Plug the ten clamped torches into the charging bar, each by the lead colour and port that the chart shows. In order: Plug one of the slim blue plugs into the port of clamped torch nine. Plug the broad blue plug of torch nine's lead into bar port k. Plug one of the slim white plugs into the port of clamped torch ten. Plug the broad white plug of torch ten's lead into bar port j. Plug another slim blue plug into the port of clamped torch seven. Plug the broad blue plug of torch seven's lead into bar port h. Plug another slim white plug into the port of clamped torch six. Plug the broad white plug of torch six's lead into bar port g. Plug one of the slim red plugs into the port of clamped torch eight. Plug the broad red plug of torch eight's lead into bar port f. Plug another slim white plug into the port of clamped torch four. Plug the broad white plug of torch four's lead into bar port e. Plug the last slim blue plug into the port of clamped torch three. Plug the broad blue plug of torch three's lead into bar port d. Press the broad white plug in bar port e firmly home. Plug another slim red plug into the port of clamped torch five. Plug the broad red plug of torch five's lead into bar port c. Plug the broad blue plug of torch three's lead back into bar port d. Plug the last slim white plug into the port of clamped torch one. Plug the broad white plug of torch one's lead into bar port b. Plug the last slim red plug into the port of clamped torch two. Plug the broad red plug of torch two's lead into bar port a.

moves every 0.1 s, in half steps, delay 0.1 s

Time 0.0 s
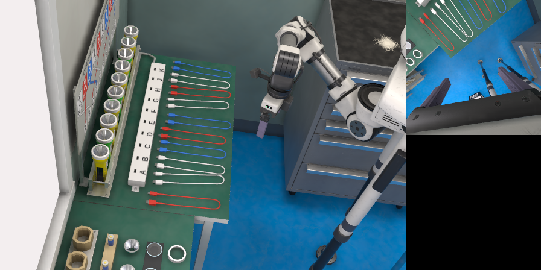C548 R582789532501600500548500588110e607765611

hold
B504502499
B513508497
B526517493
B537524490
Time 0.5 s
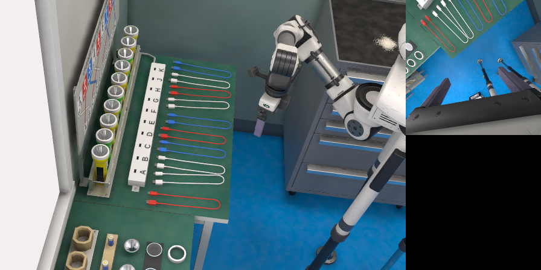C548 R579789532500600500548500588110e605765611

B545528489
B549530488
B548530487
B544528488
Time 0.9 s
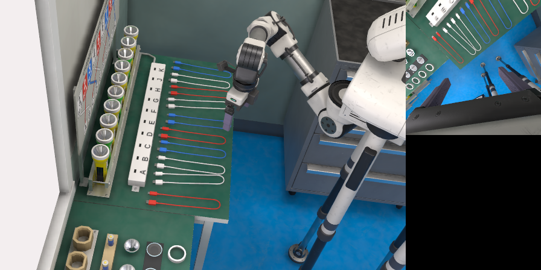C548 R552789537501600500552500586110e581765615

B536523491
B526516494
B513508497
hold
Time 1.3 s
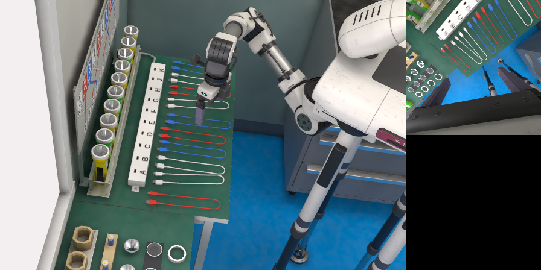C548 R537790540501600499553500585110e568765617

hold
hold
hold
hold
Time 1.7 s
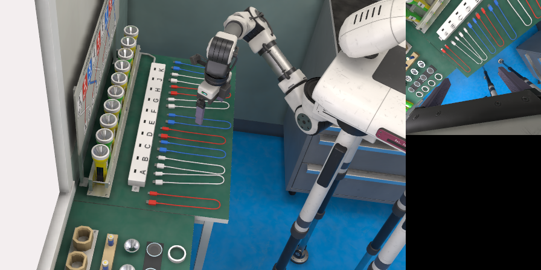C548 R538789539501600500553500585110e569765617

hold
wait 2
R501502498498500496500
R505504497498498493500
R508508496497496490500
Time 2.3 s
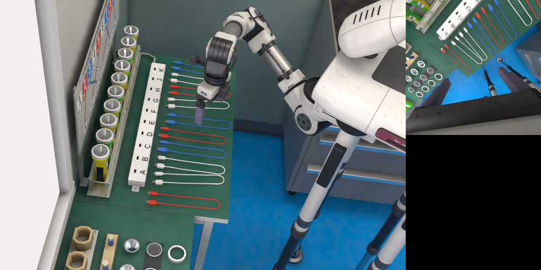C548 R538789539502600499553500585110e568766617

R511510493494496488500
R513510490492496484500
R516510490492496481500
R519512489490494477500e490518500
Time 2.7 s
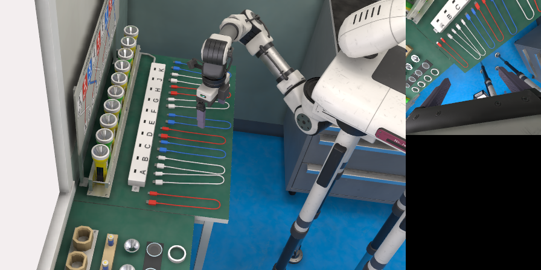C548 R541792537513599495550498586110e565770616

R520512488488492473500e487524500
R522510485487492472500e484528498
R525508484486492469500e482530496
R527506485484490465500e481534495
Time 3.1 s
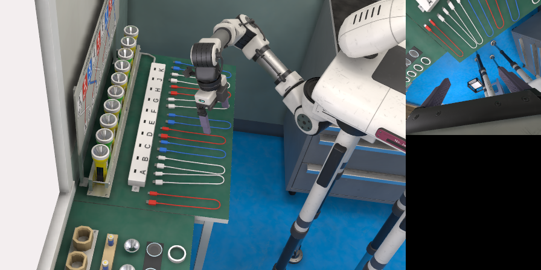C548 R546794534533594487545497589110e562775616

R526504483483488461500e479538494
R526500483481488460500e478544493
R526496483481488457500e476546489
R525492481479488453500e477546487
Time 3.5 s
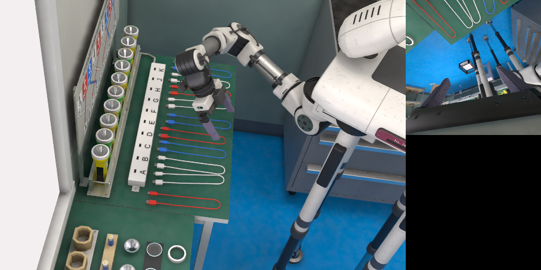C548 R552794531560577479536497593110e557785614

R521486483477488451500e479552488
R515482484474486449500e478556485
R511478486472486445500e476558479
R501474488472486442500e479562478
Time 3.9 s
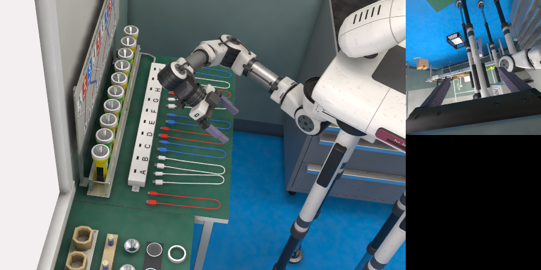C548 R556791527586545476526503597110e552796611

R492472491472488442500e480562477
R482472491471488439500e483562474
R472472493470488435500e484568469
R464472494467486436500e486566466
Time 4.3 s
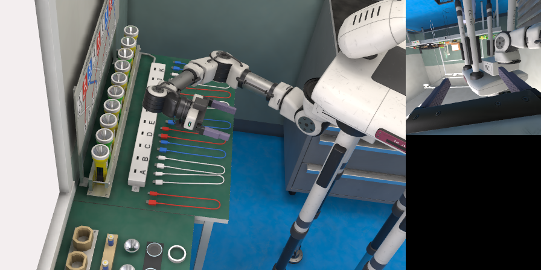C548 R554785525598504479521513597110e549806607

R462464496463484437500e485566458
R471440498458478444500e481556444
R491406508449468452500e474540429
R517376526442458464500
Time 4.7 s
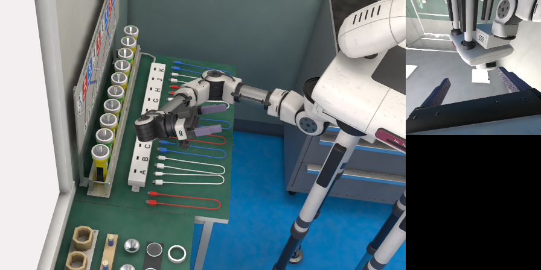C548 R546776525590456498518532593110e546820597

R534370547439452475500
R533380564439448477500
R523398577443446475500e479502410
R512416586447442476500e485504409
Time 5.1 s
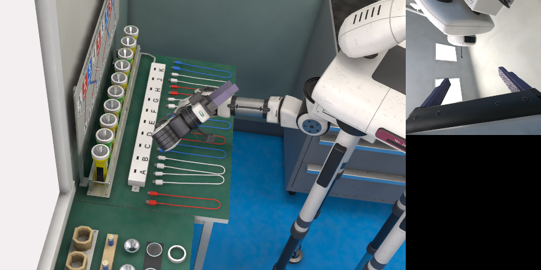C548 R551750534570448549499568573110e540822579

R495436590450438476500e490504406
R479456591451434474500e496504405
R463476588453432476500e501506404
R450496580456430478500e507508404
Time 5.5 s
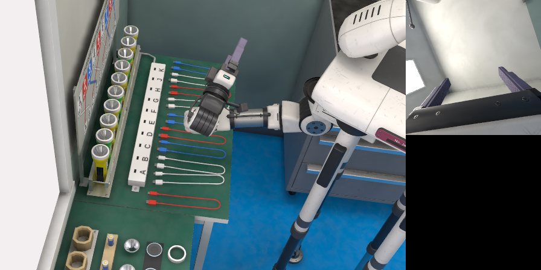C548 R550735553529467590488592538110e537823559

R440512567461430482500e513510406
R437524554462434490500e517506411
R447530555459448511500e519500418
R469530565453474537500e519492428
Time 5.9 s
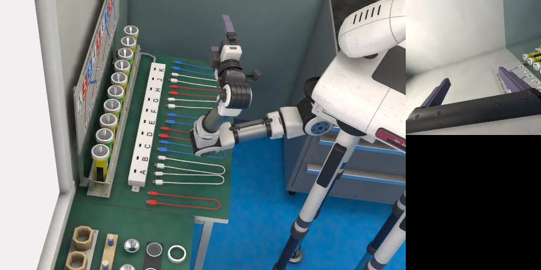C548 R537737568477496597491600502110e540824538

R490530574449504554500e514486447
R505528575450526560500e508480463
R511528573455536561500e508478468
R514532567460538557500e508480471
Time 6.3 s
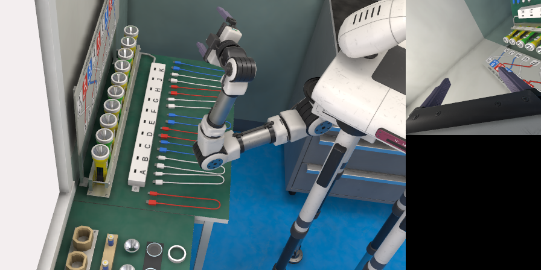C548 R533744584472522594451581467110e543821525

R510538561465540554500e510482467
R505544558468544551500e509482472
R505548552471544546500e511482470
R501550547477544543500e513482467
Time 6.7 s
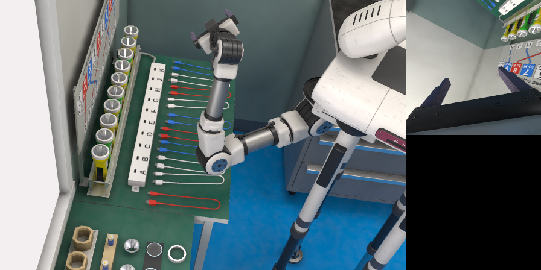C548 R534753597489538592415545471110e545817518

R499552540481544541500e514486470
R496554535486544537500e513486474
R492558529488542534500e515488471
R489560524492542532500e516486470
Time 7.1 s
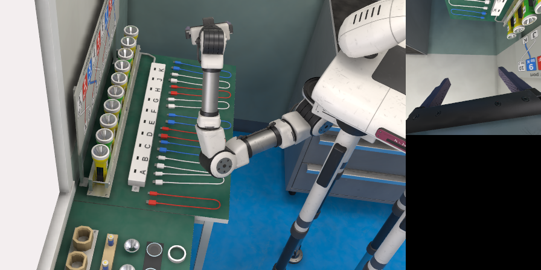C548 R534765606505549587401514498110e548814512

R488560519496540530500e518486468
R484560513499538527500e515490474
R483560509501534524500e516492477
R481562505505532522500e518490474
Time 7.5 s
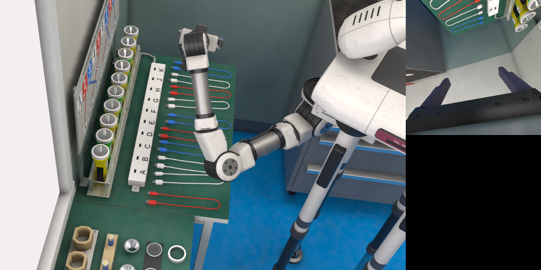C548 R531777609517553583403495524110e551812507

R480564500508530522500e521490470
R478562495510528520500e521486470
R476560491512524520500e520490475
R474562487512520520500e521490473
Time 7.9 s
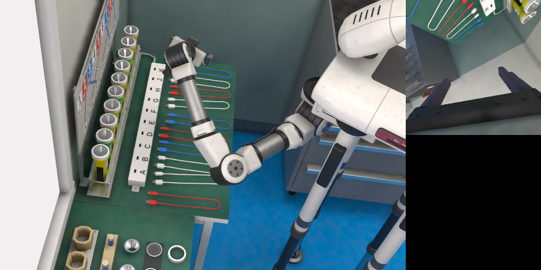C548 R527791610528552580413478545110e555810501

R476564486512518520500e520488478
R477570487510518520500e514488483
R495590503497526523500e501476498
R525614533471538528500e470468532
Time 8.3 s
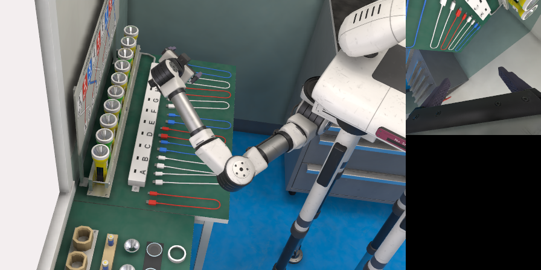C548 R522805607533549581425461554110e559807496

R549602551452540528500e450456560
R552580551445532528500e446454575
R543554542448526530500e451454578
R536544536452522531500e459460575
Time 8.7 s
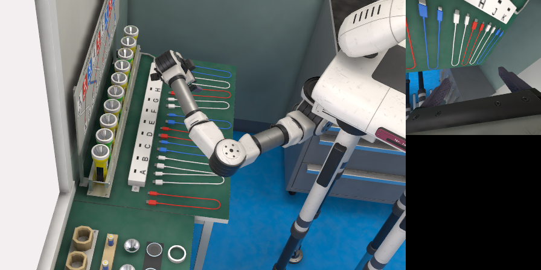C548 R530826616538576552451469582110e550799507

R525534533458518533500e465466574
R519526530463516534500e470468573
R513516528467514535500e475470574
R509508527472512536500e481468569
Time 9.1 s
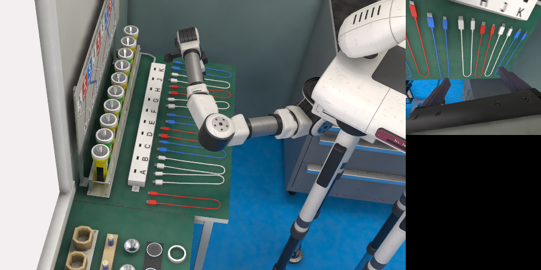C548 R536835624519597516472490595110e541790528

R508502529476512537500e485472564
R505496529482510536500e489474563
R505492529486508534500e493474558
R505488529487508533500e495476555
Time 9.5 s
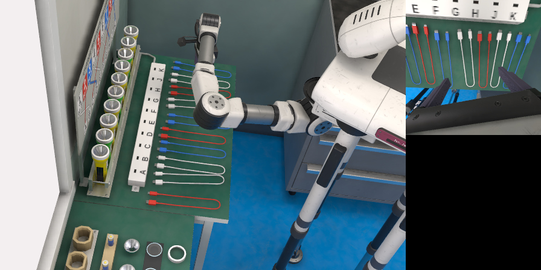C548 R537835629495600500480499598110e539786539

R505484529491508531500e498478552
R505482529493506528500e500480546
R505482527495506526500e501482544
R506482525497506526500e502486540
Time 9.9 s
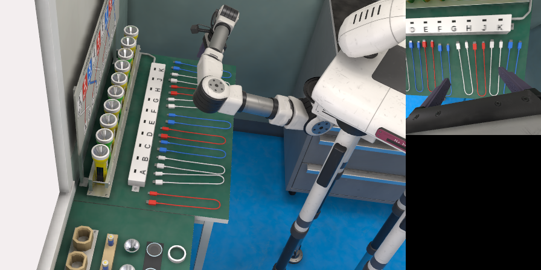C548 R539831636469595493486502599110e538780553

R507482523500504523500e502486532
R507484521499504517500e503488528
R506484518499504514500e503490525
R505486517499502514500e503492522
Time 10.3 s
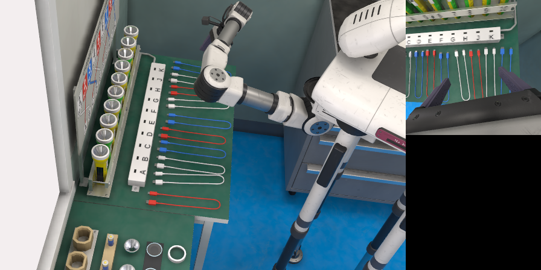C548 R540828641455589494489501599110e539777559

R504490511501502511500e503492515
R504494508501502508500e501496508
R503494505
R502498504500500503500
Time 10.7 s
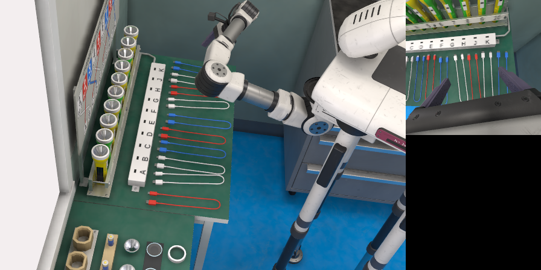C548 R541826644448585495490500600110e539776562

hold
hold
hold
R488508519500504500460
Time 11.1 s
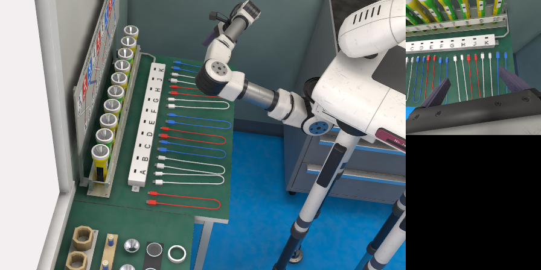C548 R541825644447585495490500600110e539776562

R475520541500508500460
R465532564500510500460
R458540579500514503500
R455542587502516504460
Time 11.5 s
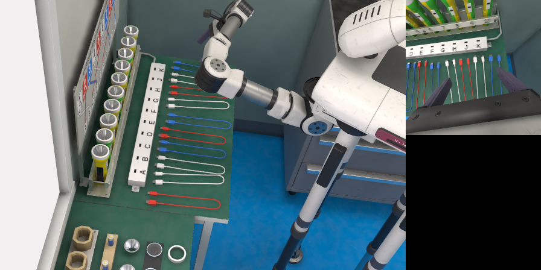C548 R534832657446584499498500600089e539779571

R452544587502516504460
R454550584502514504460
R461560576502514504460e503546551
R472576552500512503460
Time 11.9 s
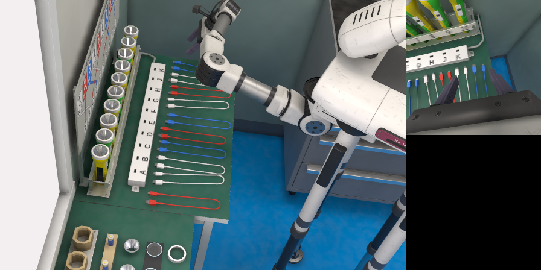C548 R525841673445583504507500600066e540784580

R483588528500510503467
R494576511
R500554503502504501500
R502528501
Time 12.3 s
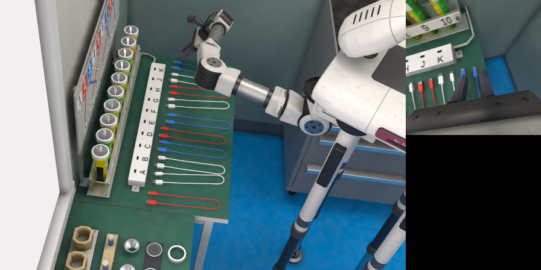C548 R523859678444582507513500599026e540795586

hold
hold
hold
R492514501
R488526503
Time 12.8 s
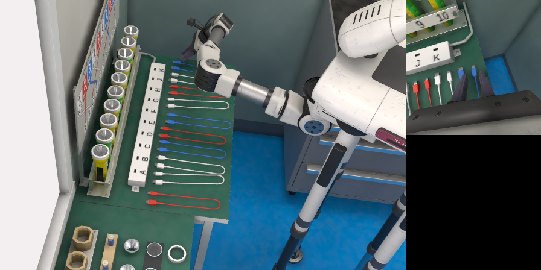C548 R522860679444582508513500599026e540796586

R488530503
R488524503
R489520501
R489518501
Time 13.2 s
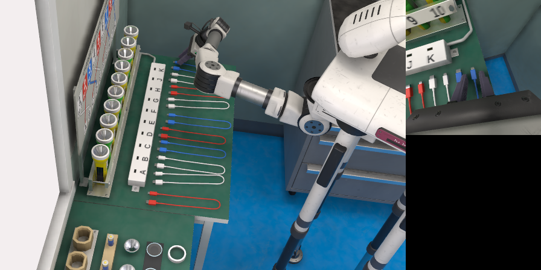C548 R520866679444582508513500599026e540799587

R493512502
hold
hold
R501500498500500500474
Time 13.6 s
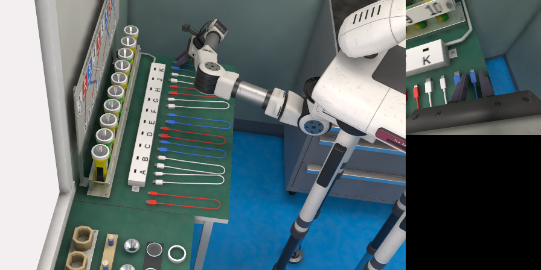C548 R518868679444582508513500599026e540800587

hold
hold
hold
hold
hold
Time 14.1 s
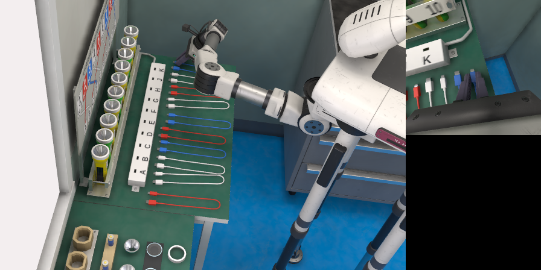C548 R519868679444582508513500599011e540800587

R500498500
R500484500
R503468500
R506462499
R503466500
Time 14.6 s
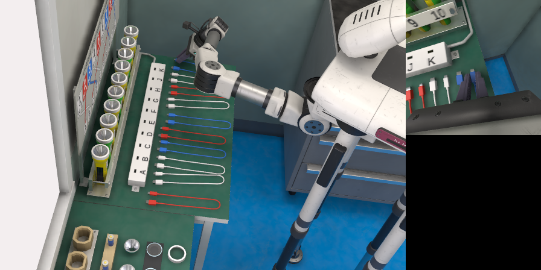C548 R519862679444582508514500599011e540797586

R500482500
R500494500
hold
hold
R496480502501478496500
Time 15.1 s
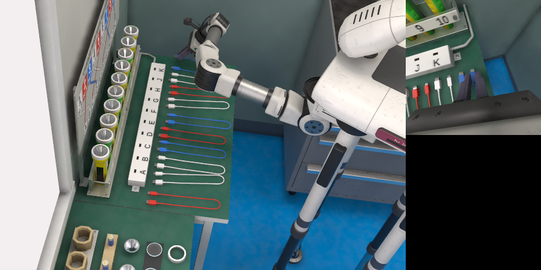C548 R519860679444582508513500599011e540795586

R493458505502452491500
R491440508501430493500e531492573
R485430506498416496500
R474430500497418500500
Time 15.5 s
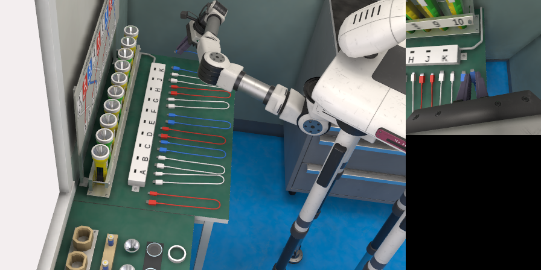C548 R517850680449585486473500596011e546793600

R462434496495426506500e562470587
R444446484497442508500
R424458473498460506500
R418478453499476504500
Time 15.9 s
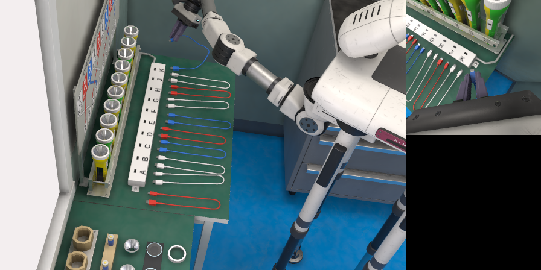C548 R507837678460583460430500571011e558790616

R428490436500488503500
R443500424500504500500
R458508421502520497500
R473514438505546494500
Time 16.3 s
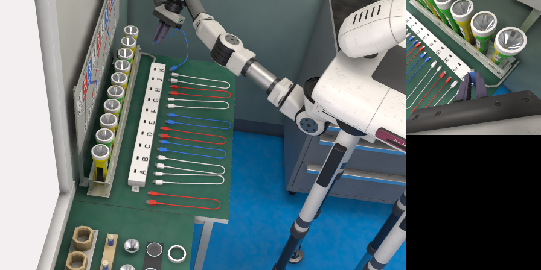C548 R493836664461582459427500568011e547787601

R483514461506572492500
R487514477502588497500
R488514486499590504500
R483510492499576507500
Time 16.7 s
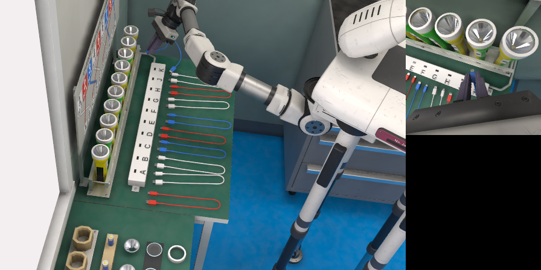C548 R489839656448584486474499596011e539783572

R478508495498554506500
R481506498499530504500e494512465
hold
R497500500
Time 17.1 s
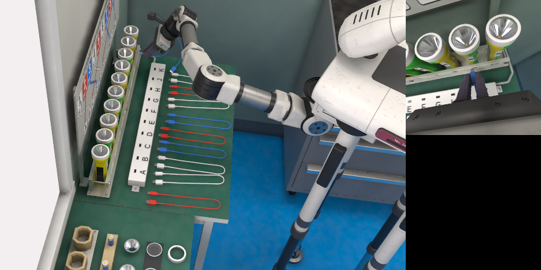C548 R485840655443582505508500600011e537784564

hold
hold
hold
hold
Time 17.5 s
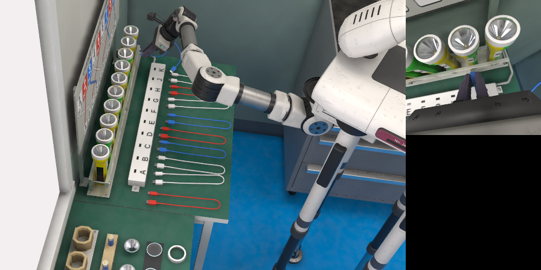C548 R485840655443582505508499600011e537784563

hold
hold
hold
hold
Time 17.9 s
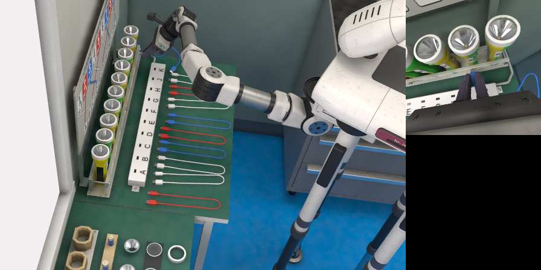C548 R485840655443582505508500600011e537784563

hold
hold
hold
hold
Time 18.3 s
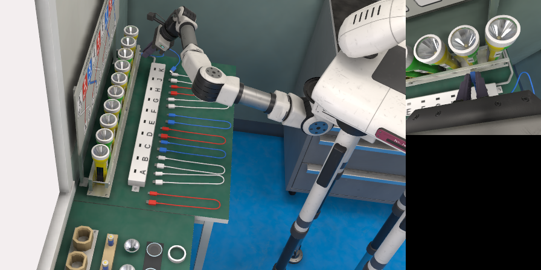C548 R485840655443582505508499600011e537784563

hold
hold
hold
hold
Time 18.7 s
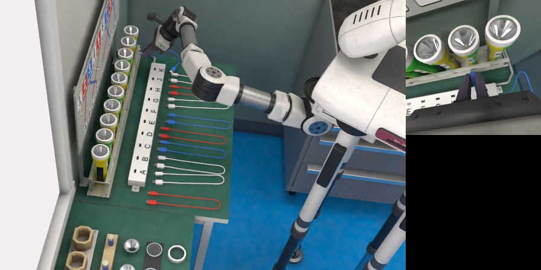C548 R485840655443582505508499600011e537784563

hold
hold
R494500501
R489500501
